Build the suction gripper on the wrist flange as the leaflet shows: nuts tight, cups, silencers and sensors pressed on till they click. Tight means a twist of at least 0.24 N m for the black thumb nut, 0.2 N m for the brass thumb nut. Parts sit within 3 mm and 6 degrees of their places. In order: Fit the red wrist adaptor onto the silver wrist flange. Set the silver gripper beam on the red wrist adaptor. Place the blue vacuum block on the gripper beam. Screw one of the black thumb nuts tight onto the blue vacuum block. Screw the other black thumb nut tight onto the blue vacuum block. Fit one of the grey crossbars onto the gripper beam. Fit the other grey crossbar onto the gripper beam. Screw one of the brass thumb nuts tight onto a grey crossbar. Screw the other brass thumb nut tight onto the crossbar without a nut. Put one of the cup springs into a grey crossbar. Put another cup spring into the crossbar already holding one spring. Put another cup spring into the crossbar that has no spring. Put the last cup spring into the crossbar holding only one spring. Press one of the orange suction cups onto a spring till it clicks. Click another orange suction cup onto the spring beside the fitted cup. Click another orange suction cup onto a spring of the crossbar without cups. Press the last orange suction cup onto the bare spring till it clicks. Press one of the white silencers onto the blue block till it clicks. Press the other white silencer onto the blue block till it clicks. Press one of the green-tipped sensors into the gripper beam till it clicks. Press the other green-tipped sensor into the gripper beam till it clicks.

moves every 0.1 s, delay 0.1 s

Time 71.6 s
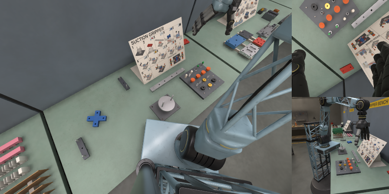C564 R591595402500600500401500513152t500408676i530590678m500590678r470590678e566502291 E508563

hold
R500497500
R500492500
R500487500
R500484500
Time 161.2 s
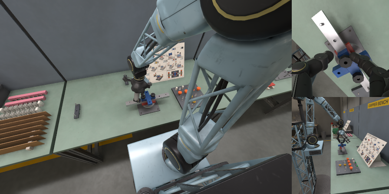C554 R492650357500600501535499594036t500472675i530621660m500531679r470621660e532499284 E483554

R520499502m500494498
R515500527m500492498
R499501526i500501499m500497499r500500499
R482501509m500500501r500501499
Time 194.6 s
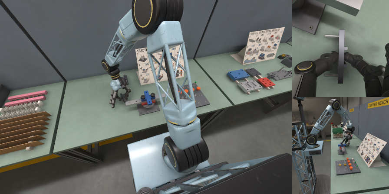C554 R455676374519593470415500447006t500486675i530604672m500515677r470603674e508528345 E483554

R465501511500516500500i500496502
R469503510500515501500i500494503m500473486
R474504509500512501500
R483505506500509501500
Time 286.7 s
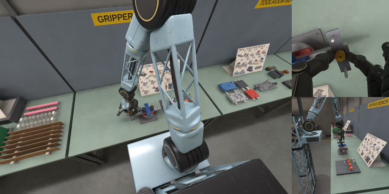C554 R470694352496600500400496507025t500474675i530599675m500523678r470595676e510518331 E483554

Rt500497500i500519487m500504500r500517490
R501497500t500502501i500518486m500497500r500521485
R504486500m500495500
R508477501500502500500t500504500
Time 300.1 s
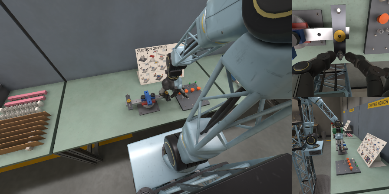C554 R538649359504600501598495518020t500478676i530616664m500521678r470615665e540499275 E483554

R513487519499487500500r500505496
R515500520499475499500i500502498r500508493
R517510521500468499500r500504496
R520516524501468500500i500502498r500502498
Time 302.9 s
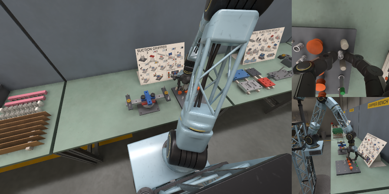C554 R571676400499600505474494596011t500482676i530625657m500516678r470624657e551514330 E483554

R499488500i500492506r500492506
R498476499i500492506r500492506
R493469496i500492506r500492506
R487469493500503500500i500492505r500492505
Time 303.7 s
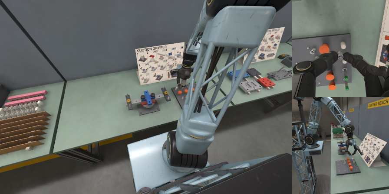C554 R563659396500600506493494600008t500484675i530605671m500515678r470605671e543506314 E483554

R462474481499528500500
R462474481500527500500
R462474482500527500500
R462474482499527501500
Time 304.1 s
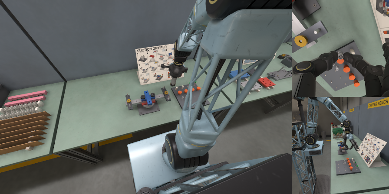C554 R547648389502600506533494594008t500484675i530600675m500515678r470599675e538501298 E483554

R467483485499523501500
R477496490499516500500
R488504495499509500500
R495504499
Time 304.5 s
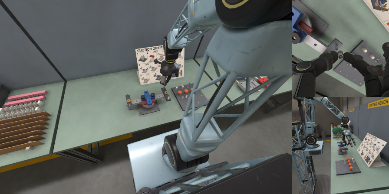C554 R534641382504600505562494579008t500484675i530600675m500515678r470599675e537500288 E483554

hold
hold
R500500500500500501500
hold
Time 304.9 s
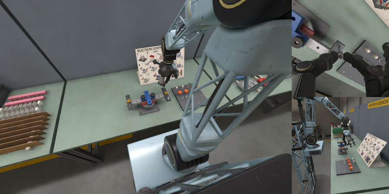C554 R532642382504600504564494577008t500484675i530600675m500515678r470599675e536500289 E483554

hold
hold
R500502499500500499500
R499504499
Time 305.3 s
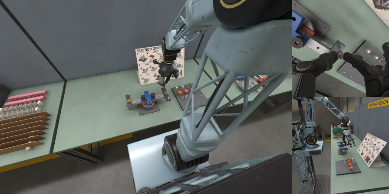C554 R532642382503600504564495577008t500484675i530600675m500515678r470599675e537500289 E483554

R499505500
R500505500
R501505500
R500505499
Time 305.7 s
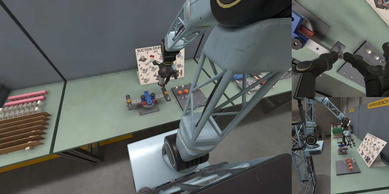C554 R532644382504600504564494577008t500484675i530600675m500515678r470599675e536500290 E483554

R500506500
R500506500
R500506500
R500505500
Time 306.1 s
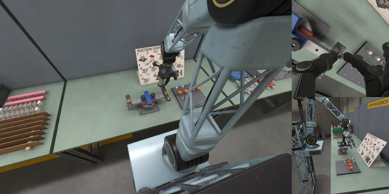C554 R532646381504600504564494577008t500484675i530600675m500515678r470599675e536500292 E483554

R500505500
R500505500
R500505500
R500505500
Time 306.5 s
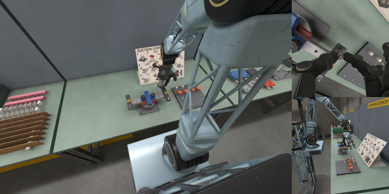C554 R532648381504600504564494577008t500484675i530600675m500515678r470599675e535501294 E483554

R500505500
R500506500
R500506500
R500504500
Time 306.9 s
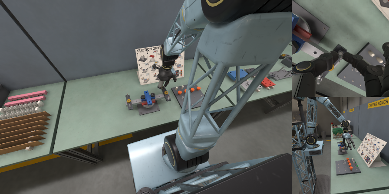C554 R532651381504600504564494577008t500484675i530600675m500515678r470599675e535501295 E483554

hold
R500500500
hold
hold
Rt500504498m500493497
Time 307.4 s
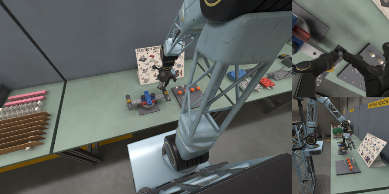C554 R532651382504600504564494577009t500483675i530600675m500515678r470599675e534501296 E483554

Rt500501500m500499500
Rt500499500m500501500
hold
Rt500499500m500501500
Rt500499500
Rt500497500m500503500
Rt500496500
Ri500505497m500502500r500505497
Ri500514491r500514492
R501493500i500515490r500515491
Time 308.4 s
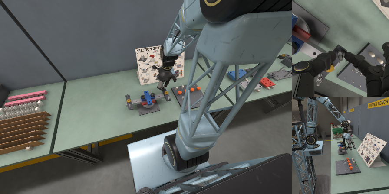C554 R532651382504600504564494577018t500478676i530601674m500520678r470600675e534501296 E483554

R502481500i500515489r500513491
R506474499500502500500t500499500i500512490m500502500r500508494
R513478498500504500500i500509493r500506495
R520490498499512500500t500499500i500506495m500501500r500505496
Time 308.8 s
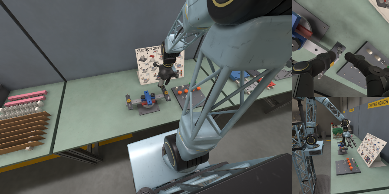C554 R533645381504600505565494576019t500478676i530618662m500520678r470615665e536500291 E483554

R524503498499524500500r500505496
R529516497500532500500r500505496
R535525496500535500500r500505496
R540530495500535500500r500504496
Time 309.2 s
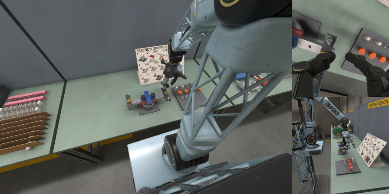C554 R543645380505600503584495553021t500477676i530624657m500521678r470621661e537500291 E483554

R541532496500535500500
R541532495501535499500r500503497
R541532495501535499500r500505496
R536528496501531499500r500503497
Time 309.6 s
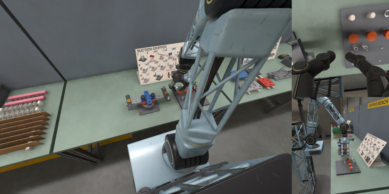C554 R560658378505600500600495505021t500477676i530624657m500521678r470621660e538503304 E483554

R530523497500525499500r500502498
R519514498500516499500
R509506499501508499500
hold
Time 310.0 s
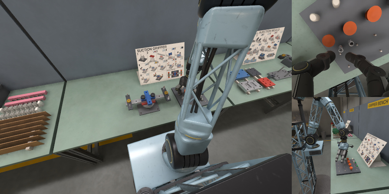C554 R572668377505600498595495468021t500477676i530624657m500521678r470624657e539507315 E483554

hold
R499500500500499500500
R500500500
hold
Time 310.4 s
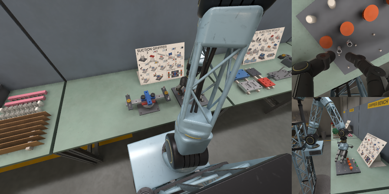C554 R573668377505600499594495466021t500477676i530624657m500521678r470625657e539507315 E483554

hold
R500510500
R500519500t500502500m500498500
R500520500t500505500m500495500
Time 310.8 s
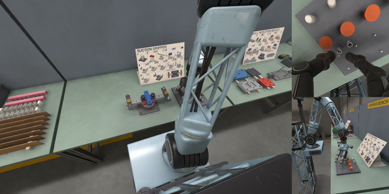C554 R573671377505600499594495466021t500477676i530624657m500521678r470625657e539507317 E483554

R500513500t500505500
R500506499t500505500m500495500
Rt500505500m500495500
Rt500502500m500498500
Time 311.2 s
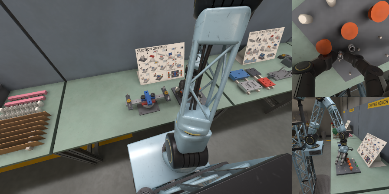C554 R573676377505600499594495467012t500482676i530624657m500516678r470625657e539510322 E483554

Rt500503499i500499501m500495498r500499501
Rt500506497i500495504m500489495r500493506
R500498500t500509496i500493506m500485493
R500484500i500492506m500486494r500492506
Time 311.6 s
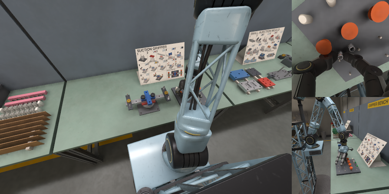C554 R573676377505600499594495467009t500483676i530622659m500515678r470621660e539509322 E483554

R499467500t500510496i500492506m500486494r500492506
R498453499i500492506r500492506
R495448498i500492505r500492505
R486449495i500492505r500492505
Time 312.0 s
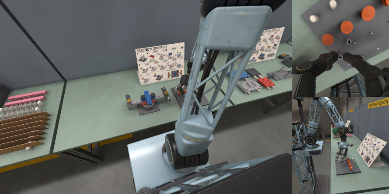C554 R572661377505600499594495466008t500483676i530612667m500515678r470612667e539505311 E483554

R475455491499499500500i500492505r500492505
R462467487499496500500i500492505r500492505
R453480483499494500500i500492504r500492504
R448490481499493500500i500491504r500495502
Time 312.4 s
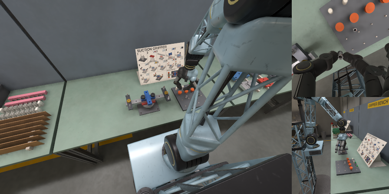C554 R560645373506600500595495470008t500483676i530602673m500515678r470602673e539500289 E483554

R446495481499494501500r500497501
R446497481499494501500r500496501
R446497481499494501500
R446497480499495501500
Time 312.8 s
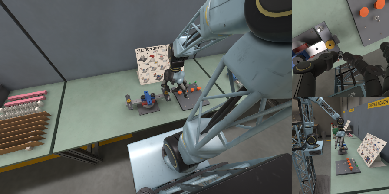C554 R538642365506600500597494478008t500483676i530595676m500515678r470595676e541499277 E483554

R446497481500495501500
R446497481500494501500
R446497480499494501500
R446497481499495501500
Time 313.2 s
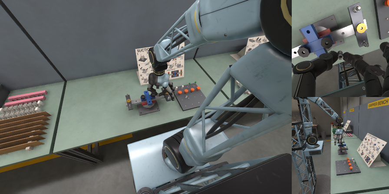C554 R516641357506600500599494486008t500483676i530595676m500515678r470594676e541498272 E483554

R445496481499495501500
R445496480499494502500
R446497481499494502500
R447497481499495501500
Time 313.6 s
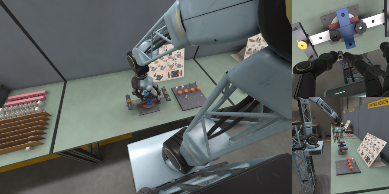C554 R494639348506600500600494494008t500483676i530595676m500515678r470594676e540498272 E483554

R449498482500495501500
R460505486500496501500
R474512491499497501500
R488511496
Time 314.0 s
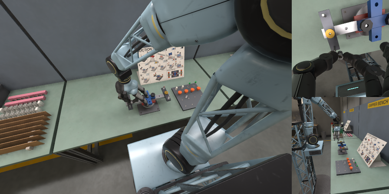C554 R476640342506600501600494500008t500483676i530595676m500515678r470594676e535499275 E483554

hold
hold
R500500500500500501500
R499500500500500501500
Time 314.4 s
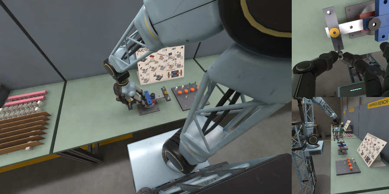C554 R474642341506600500600494501008t500483676i530595676m500515678r470594676e533499278 E483554

R499501500
R500502501
R500505501
R500505500
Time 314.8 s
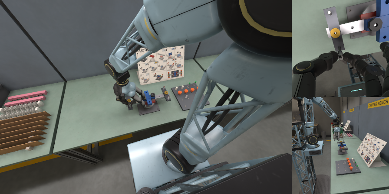C554 R473642341505600500600495501008t500483676i530595676m500515678r470594676e533499278 E483554

R500505499501500500500
R500505500
R500505500
R500505500
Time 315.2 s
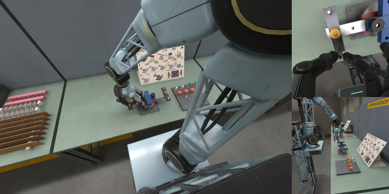C554 R473645341505600501600495501008t500483676i530595676m500515678r470594676e531499279 E483554

R500506500
R500506500
R500505500
R500505500
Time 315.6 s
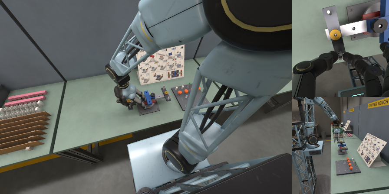C554 R473647341505600501600495500008t500483676i530595676m500515678r470594676e530499281 E483554

R501505500
R500506500
R500505500
R500505500
